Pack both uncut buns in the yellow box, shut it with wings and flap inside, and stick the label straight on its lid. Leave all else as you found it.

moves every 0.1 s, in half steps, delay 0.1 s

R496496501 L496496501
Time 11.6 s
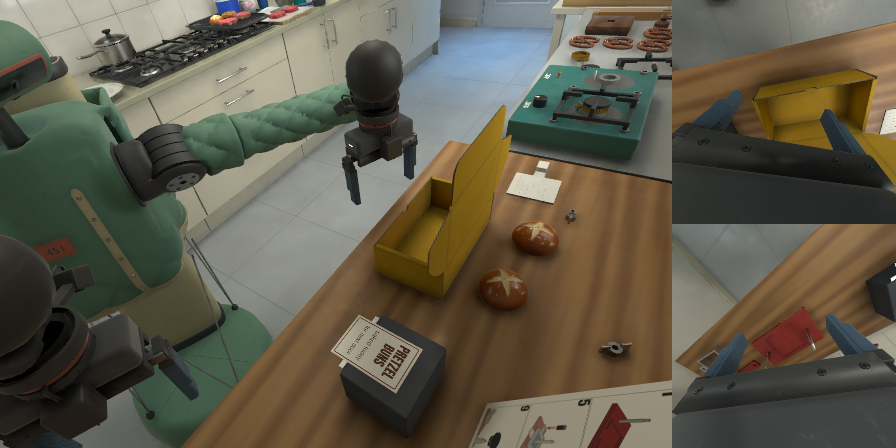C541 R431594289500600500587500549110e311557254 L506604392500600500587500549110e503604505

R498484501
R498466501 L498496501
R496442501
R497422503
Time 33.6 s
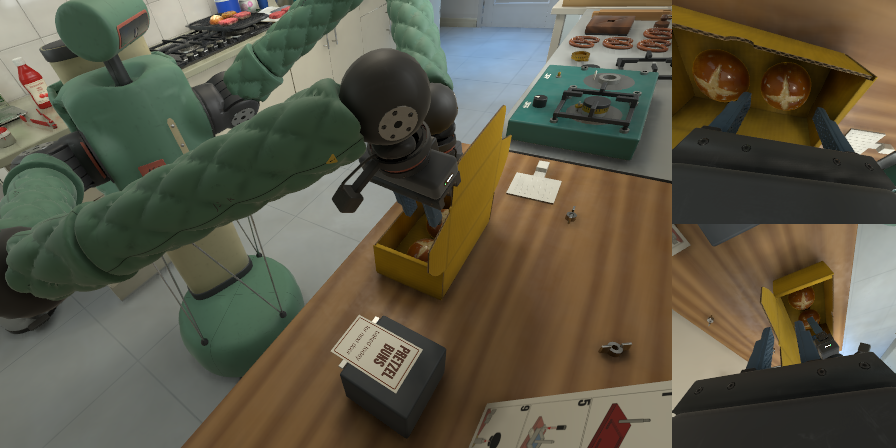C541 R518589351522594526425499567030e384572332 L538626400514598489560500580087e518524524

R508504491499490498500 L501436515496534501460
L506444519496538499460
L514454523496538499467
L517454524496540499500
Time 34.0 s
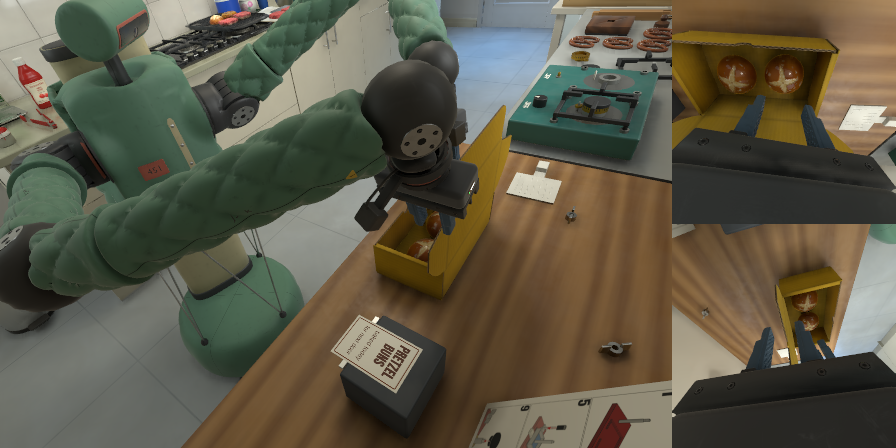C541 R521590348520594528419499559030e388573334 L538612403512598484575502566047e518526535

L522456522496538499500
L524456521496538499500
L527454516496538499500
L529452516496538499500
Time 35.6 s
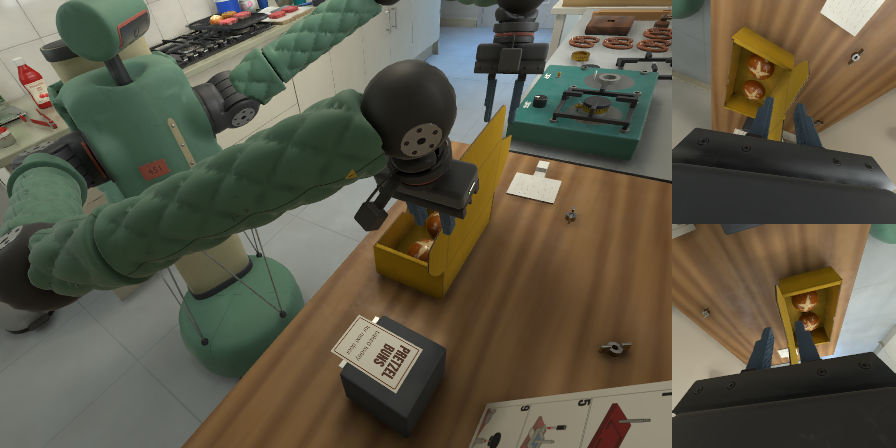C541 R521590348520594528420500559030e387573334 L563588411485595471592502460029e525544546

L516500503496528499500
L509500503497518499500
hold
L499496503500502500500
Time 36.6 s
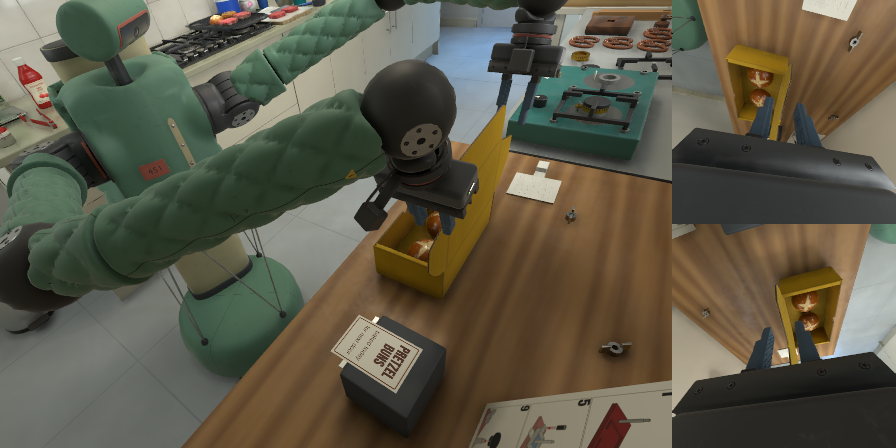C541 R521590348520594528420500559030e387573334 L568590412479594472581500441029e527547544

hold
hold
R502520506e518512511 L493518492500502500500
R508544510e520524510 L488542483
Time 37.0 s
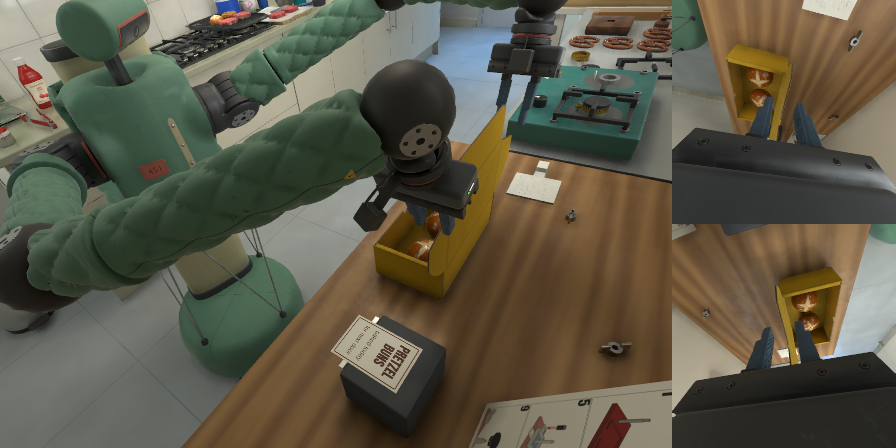C541 R521590348520594528420500559030e387573334 L568590412479594472581500441029e527547544

R508552512 L487552479502502499500
R508546512500500500492 L488546483502500499492
R503528509 L489530491
R498514507500504500470 L491514497499496498470
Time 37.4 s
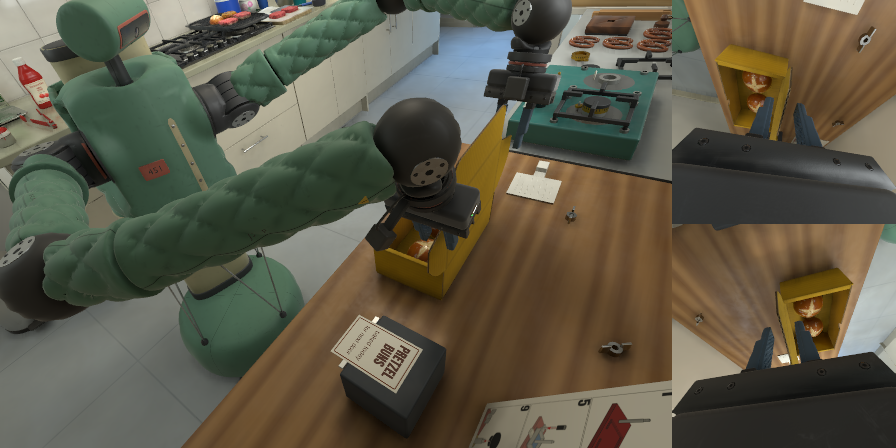C541 R523601350520594528419499559025e388577334 L566601408479594473580501440029e528548541

R494504506499512498500 L492502501499488498500
R491500505499522498500 L491496503500478500500
R492500507500530500500 L489496504500470500500
R492500507501536502500e497496499 L489498504500464500500
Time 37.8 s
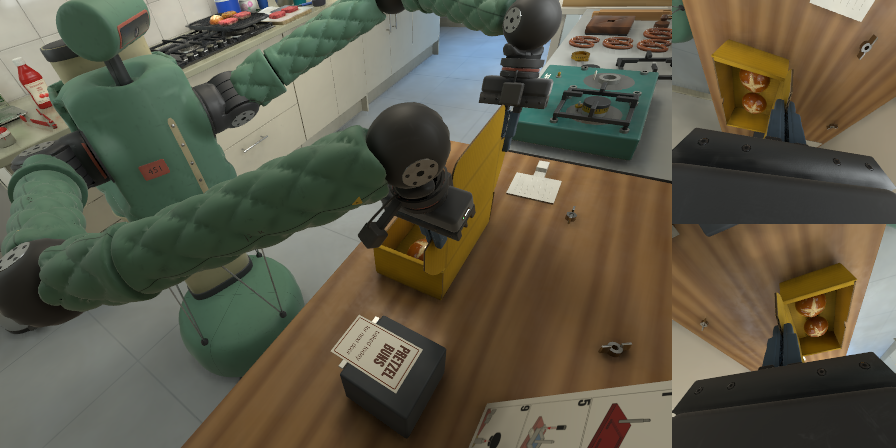C541 R523602351524594525426500568002e386579332 L565602409483594471586500449002e528549543

R492500509501540502500e495492497 L489498504500460500500e499502509
R491500510501542502500 L487496504500458500500
R491500511500542500500 L486496503500458500500
R493500511501540502500 L486496503500460500500
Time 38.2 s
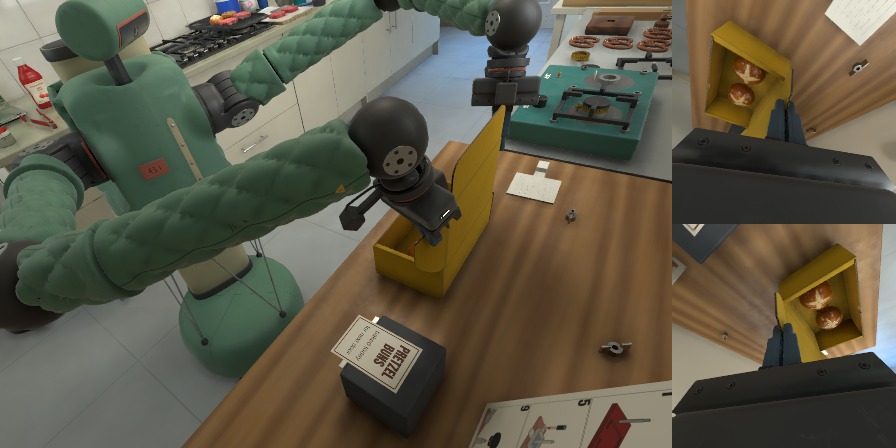C541 R521602353530594518448500586002e382576330 L563602409492594467597500475002e526548547

R495500510501540502500 L487496500500460500500
R495500510501540502500e509488508 L487496500500460500500
R494500513501540502500e507484508 L485496499500460500500
R496500512501540502500 L485496499500460500500
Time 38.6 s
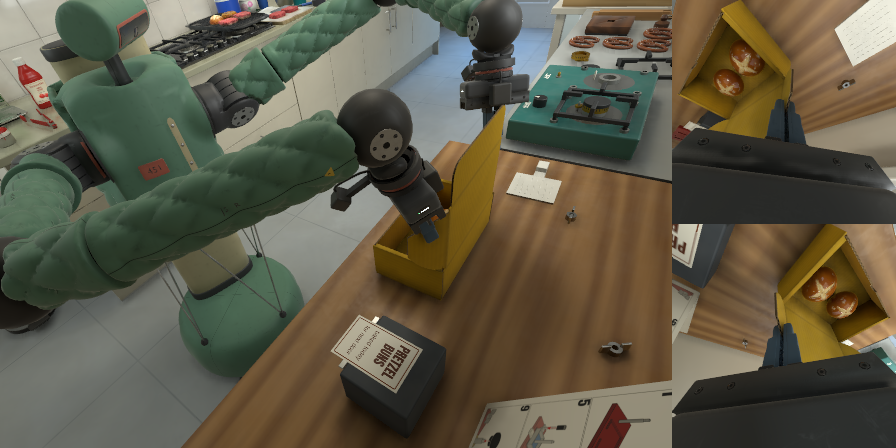C541 R521602355533594510471500596002e379573329 L561602409500594466600500500002e524545550

R496500512501540502500 L487496498500460500500
R497500511501540502500 L486496496500460500500
R498500513501540502500 L486496496500460500500
R498500513501542502500e521484518 L488496496500460500500
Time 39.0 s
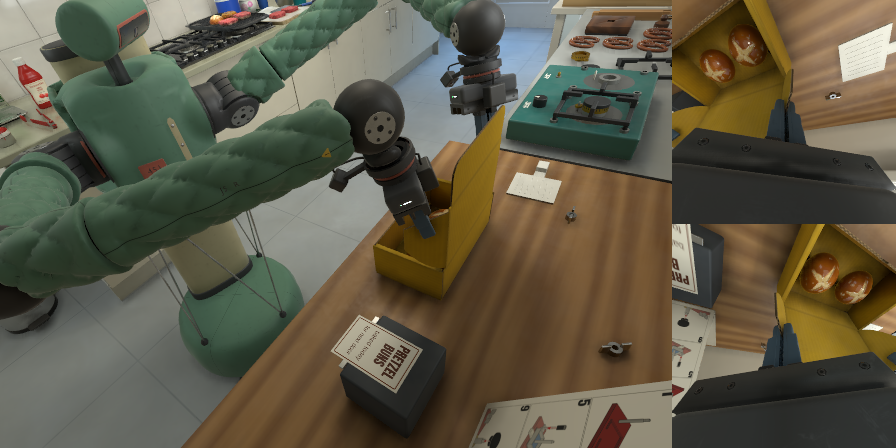C541 R520602357535594499503500600002e379569329 L559602409511594468594500533002e522541550

R500500513501540502500e522482520 L488496496500462500500
R500500513501538502500 L488496496500462500500
R498500513499538496500 L484498497499462496500
R494502515496538493500 L482500498496462493500
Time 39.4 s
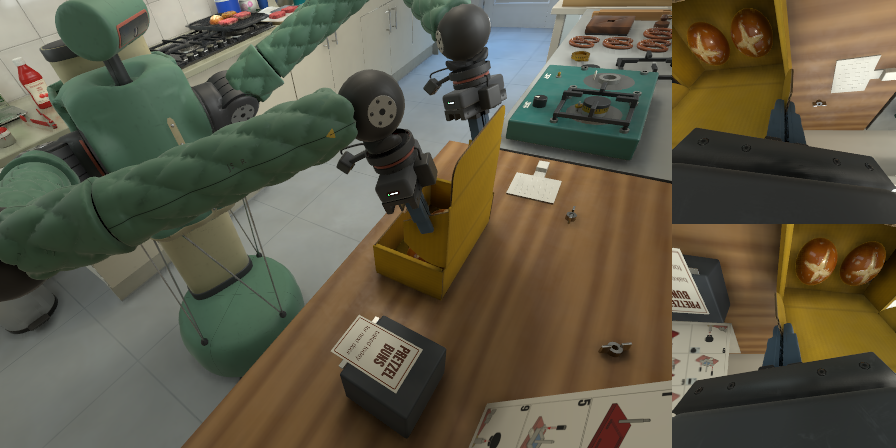C541 R521602359533594490528500596002e380564332 L557602408519594471584500555002e519534547

R493504517494536489500 L481500500490464491500e492480484
R491506518493534485500 L480502503488466489500e494484487
R489508518492532482500 L478504503487468485500e492484490
R487508519490528478500 L477506506484472484500e493484492
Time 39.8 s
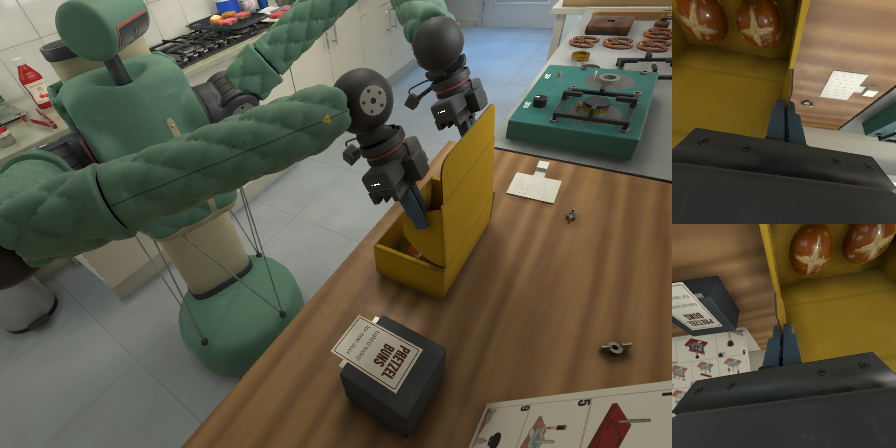C541 R520603362536590477552501585002e380560333 L554603408533590472566499575002e516528547

R483512518487522475500 L475510508481480481500e496494501
R481516519483516470500 L474514511477486476500e500504513
R479518518481508468500 L475516513476492472500e508520516
R479520518478504467500 L475518515477496470500e515534518
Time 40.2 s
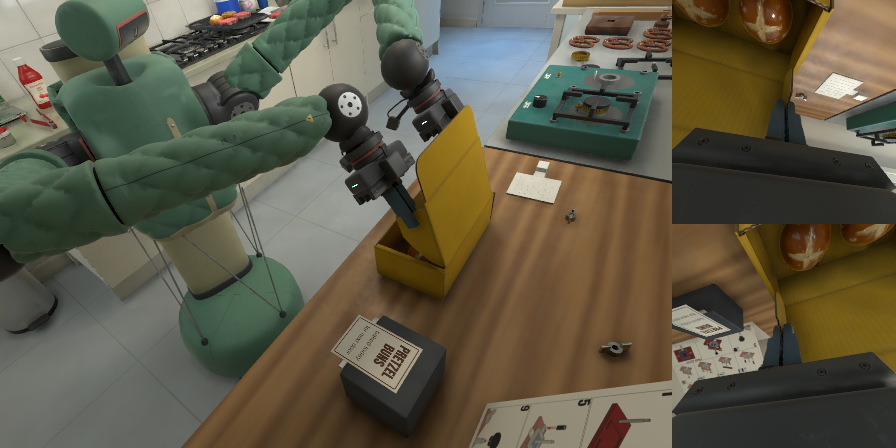C541 R517606366549577460566497575002e377557332 L549606410553577465552503585002e514526550

R478522516477502468500 L477522514477500470500
R479524513477500468500 L479522513477500470500
R481526513477500468500e502524493 L481524513477500468500
R483526512477500470500 L482526510477500468500
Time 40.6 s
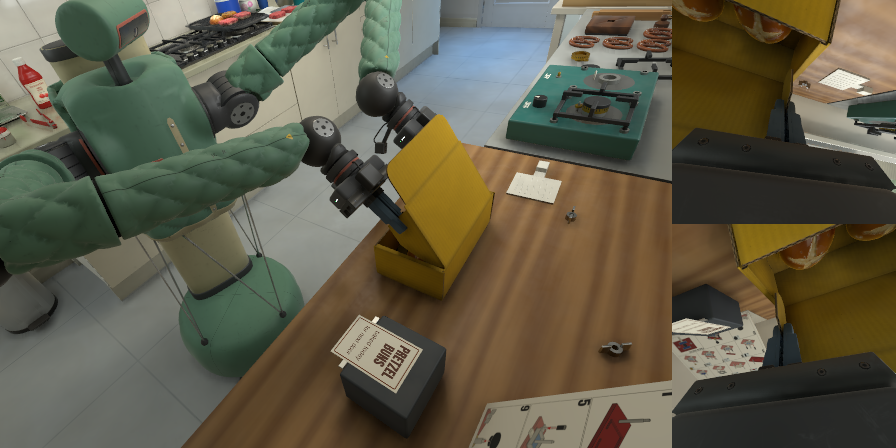C541 R513611369565556448566494575002e373559329 L545611413569556454552506585002e517535556

R484528510477500470500 L484526510477500470500
R486530509477500468500 L486528509477500468500
R488530508477500468500e521546499 L488530508477500468500
R492526507478500472500e522536503 L491524505480500473500
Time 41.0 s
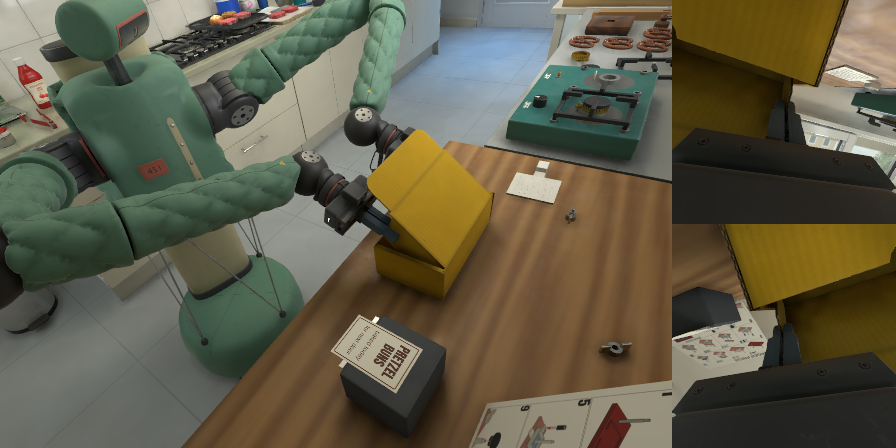C541 R510617371575531441564492576002e374565327 L542617415579530446554508584002e523549558

R494506502491500492500 L494504502497502491500
R499482498508498516500 L501482497515504512500
R503466495517498532500 L505466496525504525500
R506464492518496534500e492460507 L507464496526504527500
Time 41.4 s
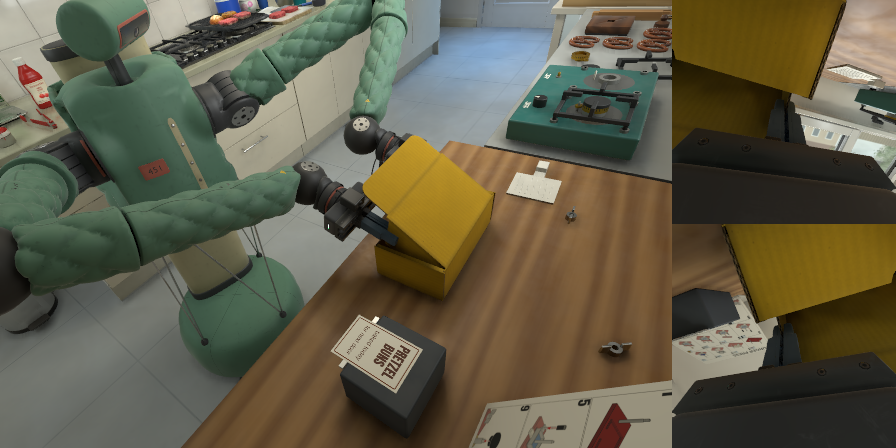C541 R510617371575529441563493577002e374566327 L543617415578529445556507583002e525552558

R509466490520496533500e495458510 L510466492529504528500
R509470490519496532518 L510468492526504527518
R504478494511498520500 L504476494516502516500
hold
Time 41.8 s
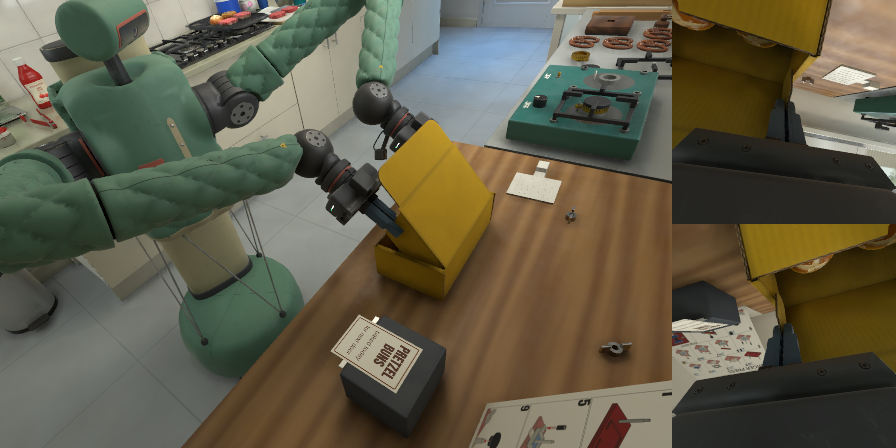C541 R512612369567554449562498578007e372557329 L545611413569554451557502582007e518539559

R500498500500500500500
L499498503500500500500
R497496499500500500500
R492492503 L494492502
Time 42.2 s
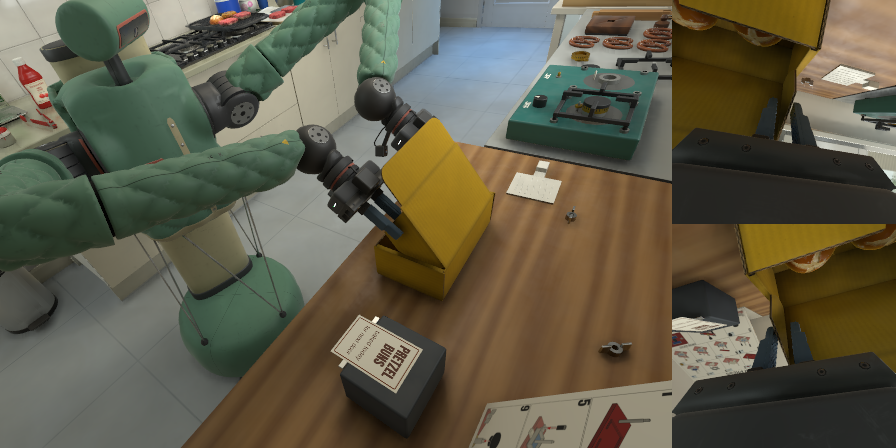C541 R512611369567555449562498579020e372556329 L545611413568555452557502582020e517536558

R480482511 L480482511
R466472524500498500510e494486502 L468472525500500500540
R461464534495494504500e491474505 L468466542501502504540
R463460540492490507500e495468510 L477468556503502509540
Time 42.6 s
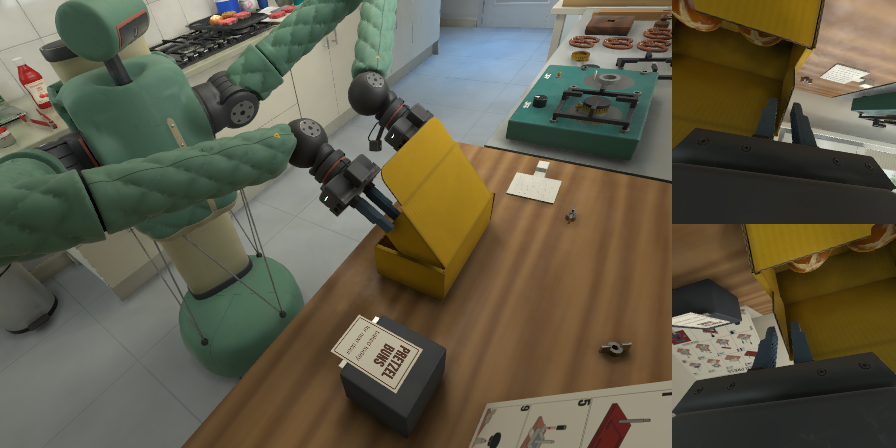C541 R508608372567555450561498579029e370554329 L541608417568555451557502582025e516536561

R470464544487486513500e498466513 L498476568508504518540
R478468541486484515500e502462518 L513482571512504523540e475530576
R482468542485480518500 L526482565513506527540
R481462542484478520500 L536480551515506531500
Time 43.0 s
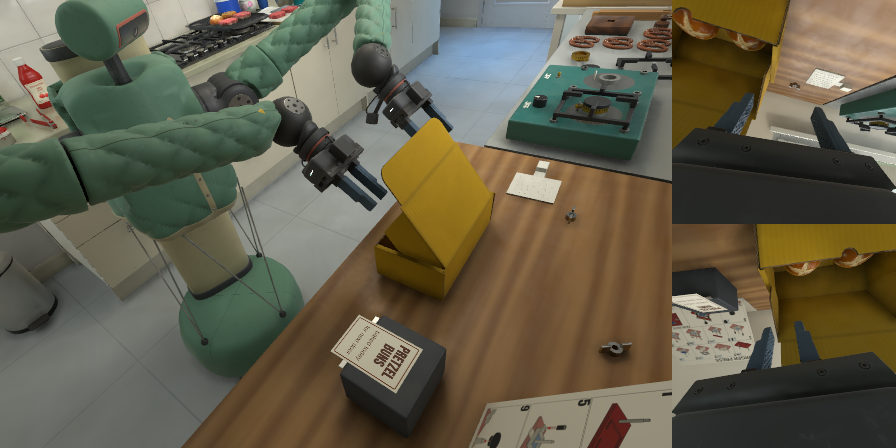C541 R503601381567556451552511585030e368545331 L542604431558566453559505580091e511543579

R481458544482476521500 L544478532517506532500
R487458542480476522500 L551478514519506532500
R496456537480476522500e509452533 L556482496519506532500
R505456532480474522500e511456534 L559488480519504532500
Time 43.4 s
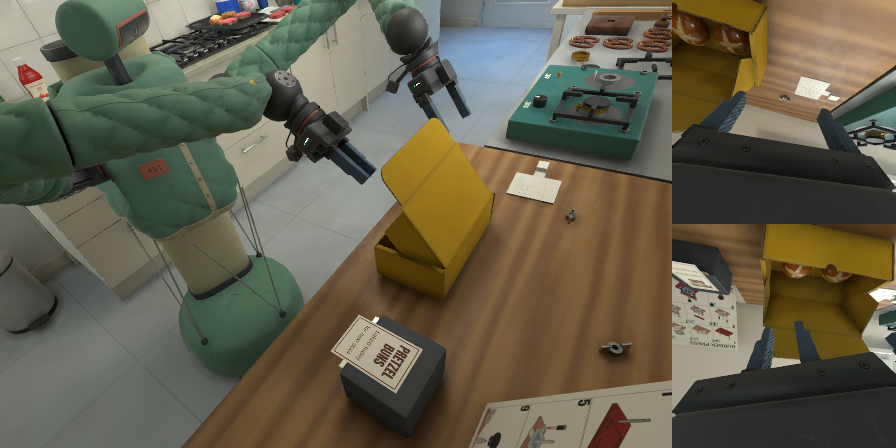C541 R500594389566560455536528589030e367535336 L550600436542581458562509578100e508542583

R513456525480474522500e515464531 L559494468519504532500e525444399
R520460514482476521500e518474528 L553498457521504531500e526442382
R526458508482476521500 L545502447522504528500
R531462504482476521500 L536506437522502528500
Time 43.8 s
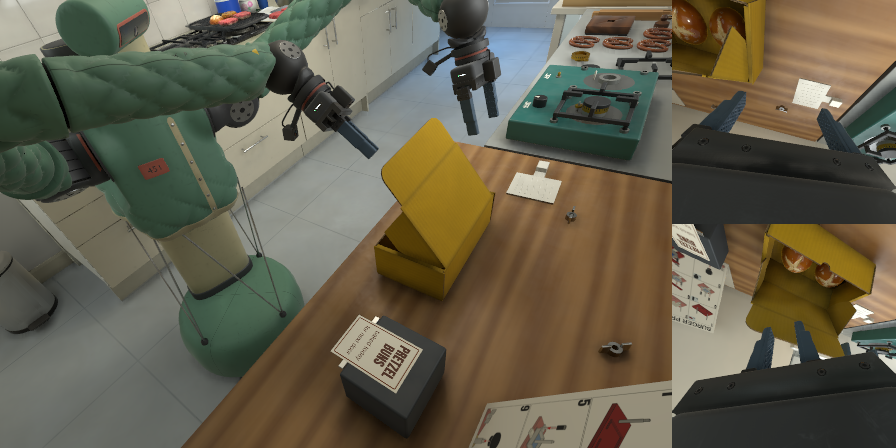C541 R504585394564564458512546588030e368526343 L564600429517594472562512578100e511531566

R534464501480474522500 L524510433524502528500
R535468499480474522500 L510514429526502527500
R532472500481474519500 L490516427525502525500
R526476502481476519500 L475518426525500523500e525514354
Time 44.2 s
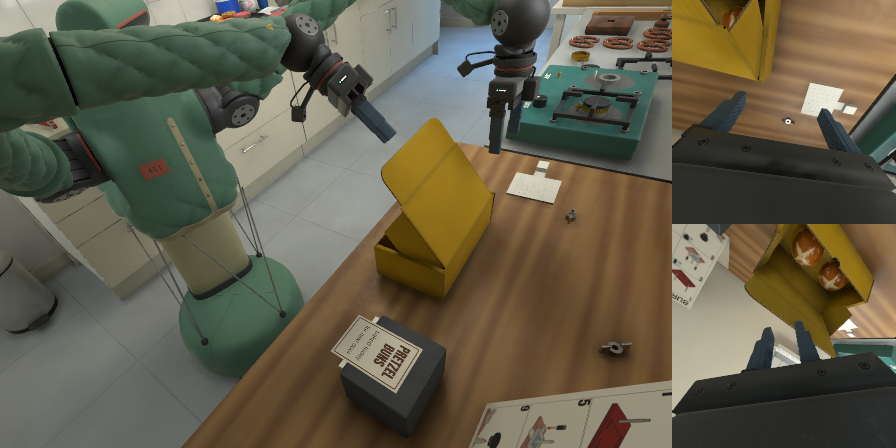C541 R512579394561569460488558581030e372522348 L569603414497599490561510579100e517525537

R520480504479474520500 L462520424527500523500e533542360
R517488507480474522500 L454524425529500524500e529550361
R515494508482476521500 L449524429527500523500e526556371
R511494509481476519500 L442524429526500521500e515550370
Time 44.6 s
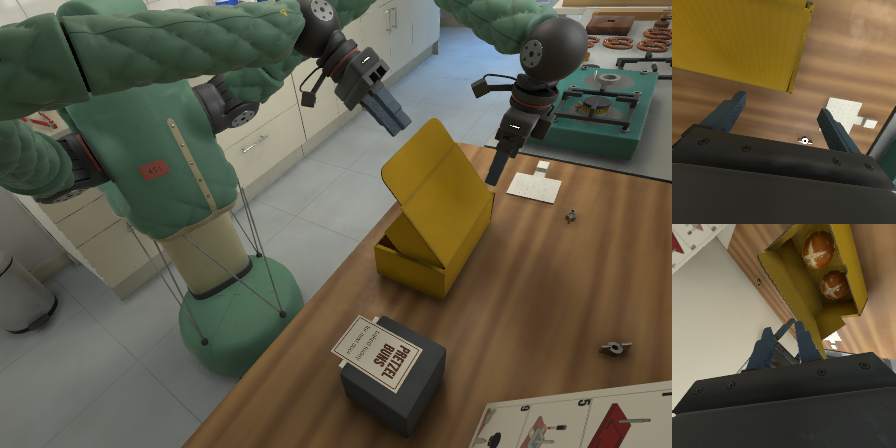C541 R517576395558572461465565568030e375521352 L562608399480597509560505580100e521529511

R507498508481474519500 L448522439523500518500
R504500507481476519500e527506516 L458512455515502514500
R506500504484480516500e527506516 L473504475510500509500
R506500506489486512500 L487500494
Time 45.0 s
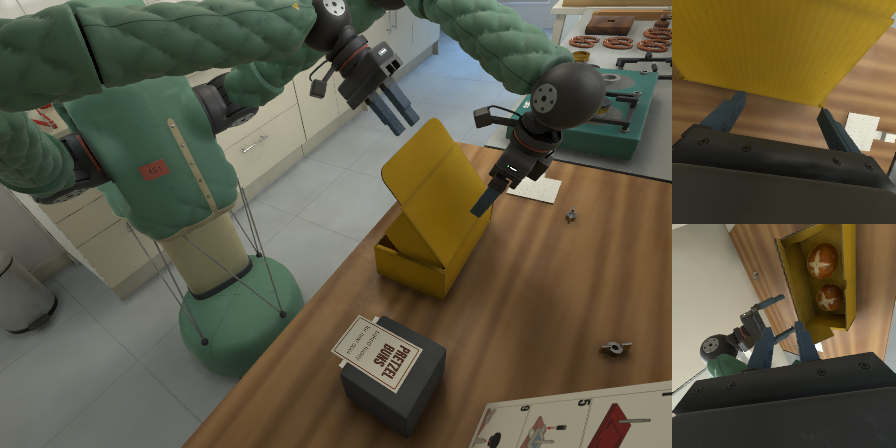C541 R519576396554575461445566551030e379519356 L552612387468592523560501580100e522535491

R504500505494490506500 L496498501
R499498503497496503500
hold
hold
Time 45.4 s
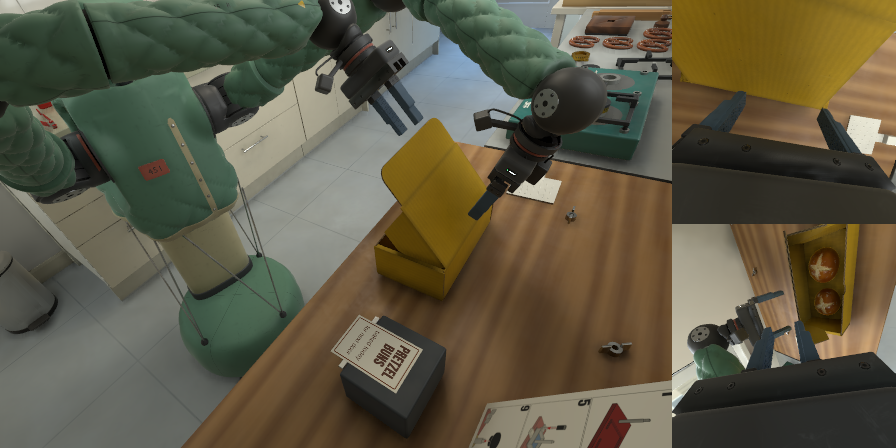C541 R520577397553576461439565545030e380519358 L552613386467591524559500580100e522535489

hold
R493508504496500493500 L493502498
R489520506491500486500 L489506497499500498500
R487532506488500483500 L482510498496500495500e508518491
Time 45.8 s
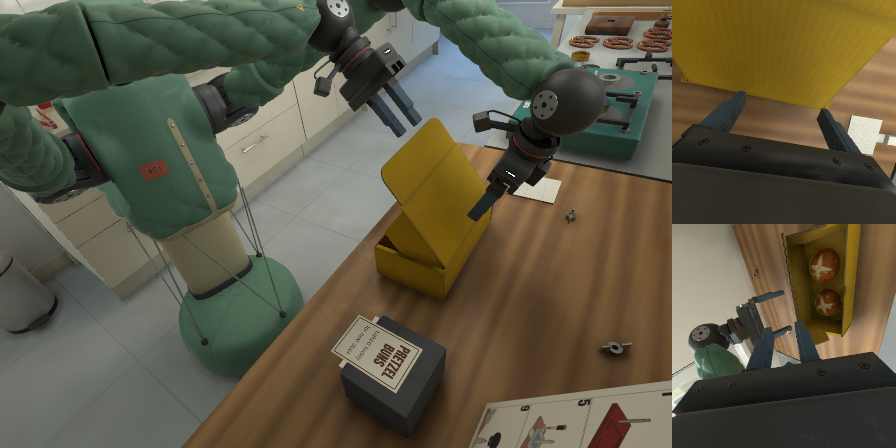C541 R520578397554574460440567544030e380519358 L551613386467591524559500580100e522535489

R492536503489500485500 L480510498493500492500e512522504
R505538496492500490500 L481510500493500492500e515524506
R519538487 L485508499496500493500e513524502
R521534482 L489506499496500495500
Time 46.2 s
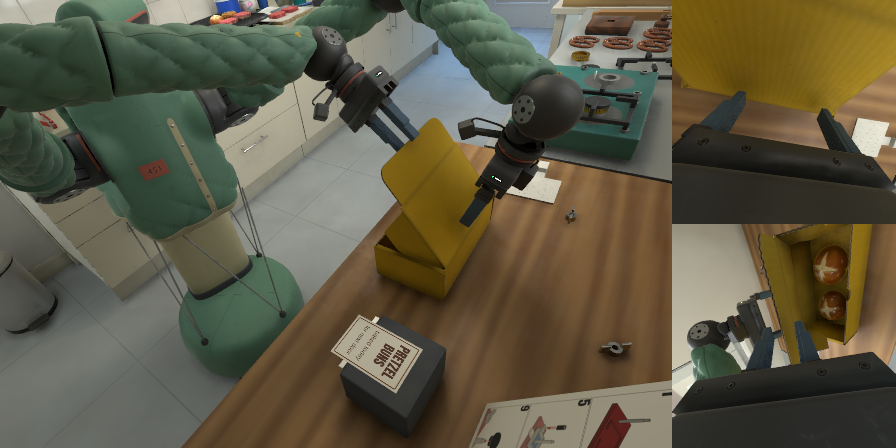C541 R520586397561565455448576539030e380519358 L548616386472594520560500580100e523537492

R516526484 L491504499497500497500
R508512491
R499502498
hold
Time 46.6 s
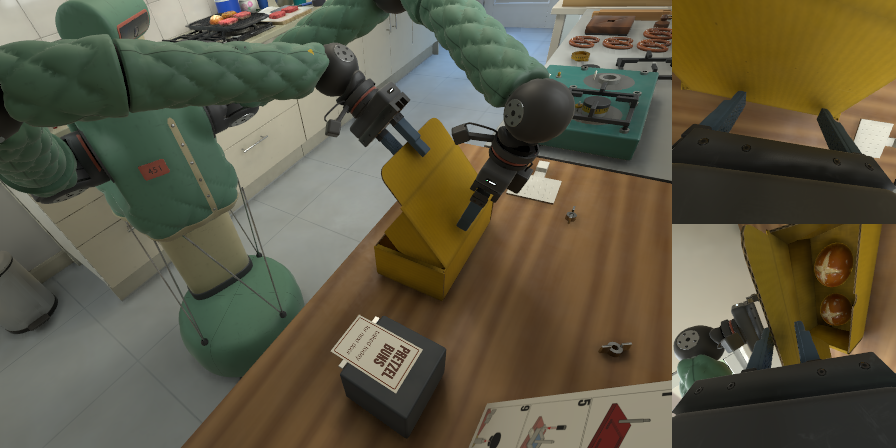C541 R523592394561565455448576539030e383523357 L547618385474595519560500580100e524537494

R496496501500500500470
hold
hold
hold
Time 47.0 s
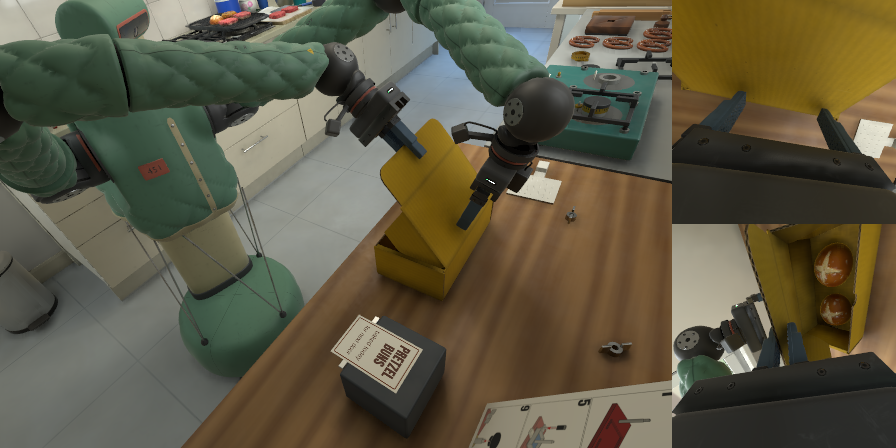C541 R523591394561565455448576539004e384523357 L547617386474595519559501580100e524537494

hold
hold
R496496501497500497500
R496498501489500487500
R498500501480500473500 L498496501503500501500
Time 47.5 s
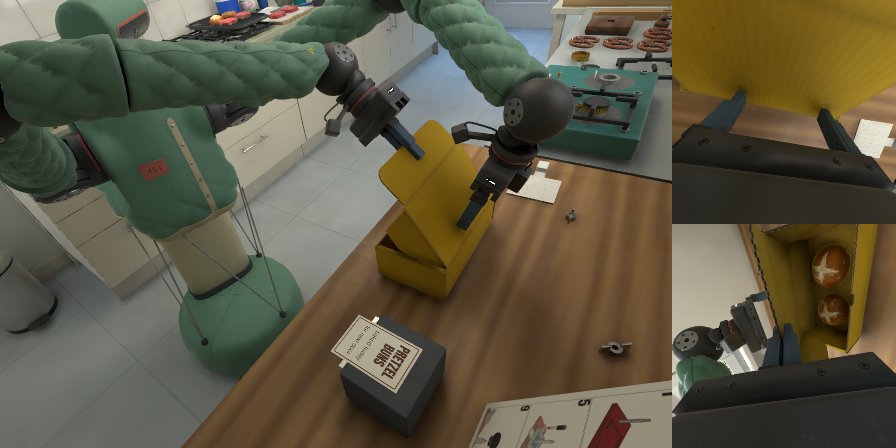C541 R523592394561565455447576539002e384523357 L547617385474595519559501580100e524537494

R498502501476500466500e515502512 L498496501503500503500
R497502499476500466500 L499496498504500505500
R499502498474500467500 L498496501504500505500
R499502498474500467500 L497498499503500503500
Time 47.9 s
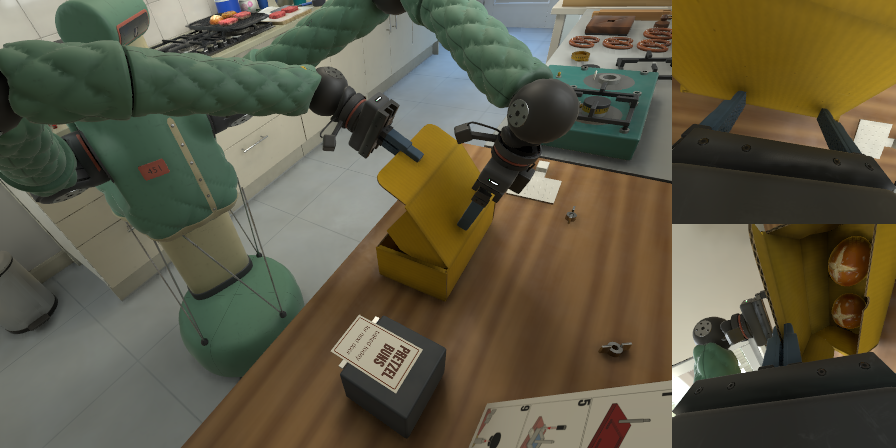C541 R523593394572545447464589527002e384522358 L547617385472594520559500580100e524538493

R499502498475500464500e533526510 L498498501503500503500
R499504498473500465500 L498498501
R500506500474500467500
R498508501476500466500e545536514
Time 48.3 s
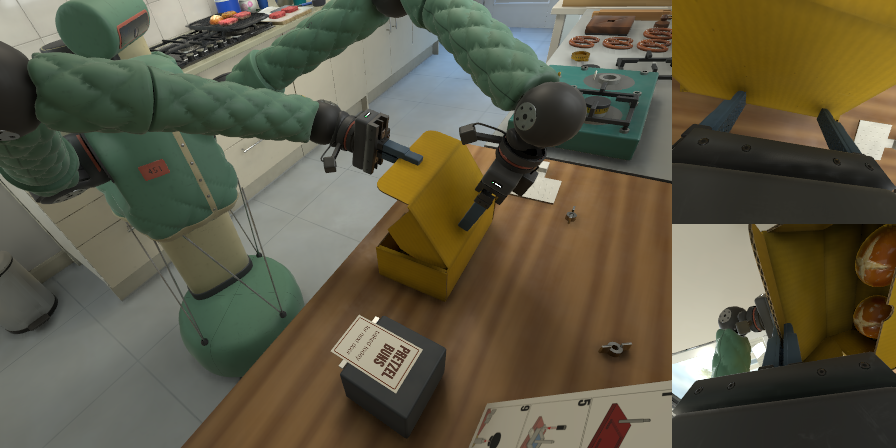C541 R524594394580517442486599510002e389524361 L547617385469593522559500580100e524539491

R496510501476500466500e548538518 L494496502
R497508499475500464500e551542519 L492498503
R499508498476500466500e551546521 L493498504
R501508497476500466500e547566503
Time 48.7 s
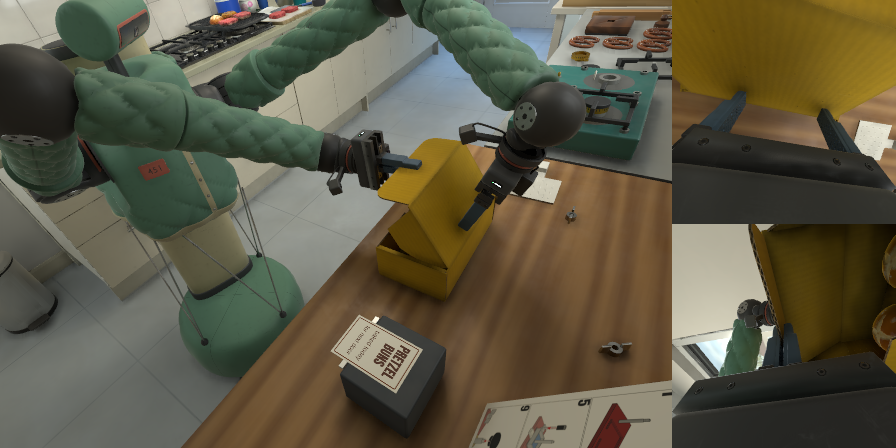C541 R523597394580488442510599493002e397530364 L547617385470593522559500581100e524539491

R501508497476500466500e540594476 L495498504
R501510496479500469510e534606463 L492500503
R499518496496502493505e514576466 L492500503499500498500
R499526496512502517513e494538470 L493500504497500497500
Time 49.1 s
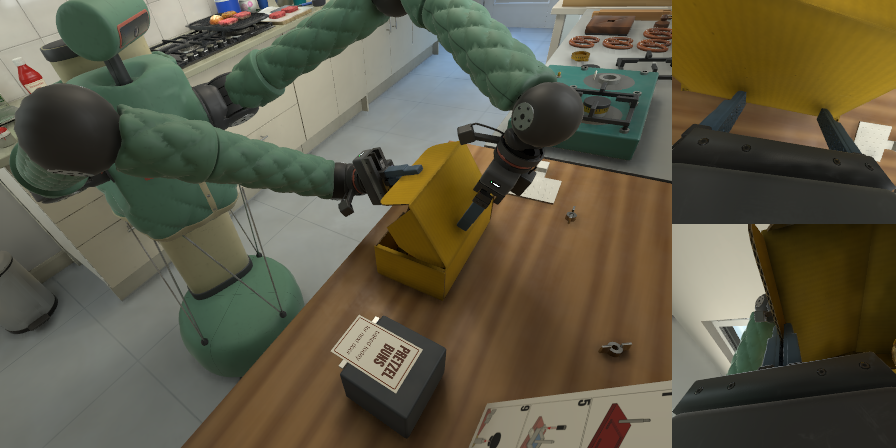C541 R524599394575463446530593478002e403543362 L547618385470593522559500581100e524539492

R499530496523500532500e484518472 L493498504497500497500
R499526496527500535515e480508473 L493498504499500496500
R499524498527500535500e482506477 L494500502499500496500
R497522499527500535505e480504477 L494500502498502494500
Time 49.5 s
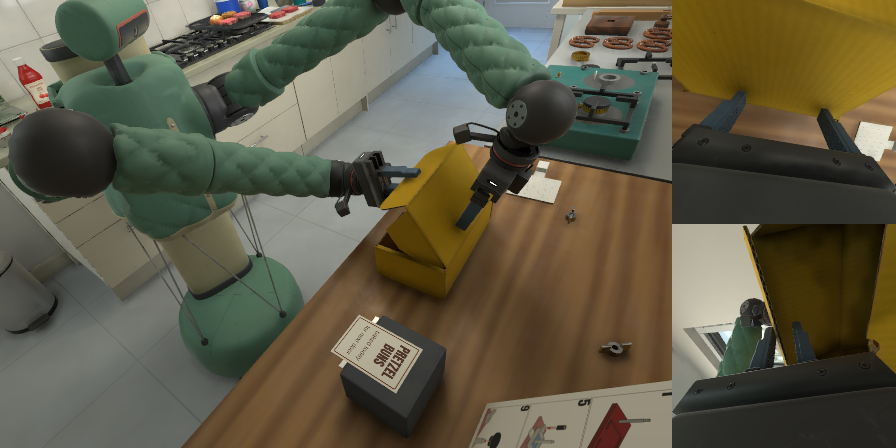C541 R524604394579478443518597487025e400546356 L546618386472594520559500581100e524538494

R496520501527500535500 L495500504496502495500
R494518502527500535506
R494518502527500535500 L495500504499500496500
R492516503525500536506e485500486 L494500502498500494500
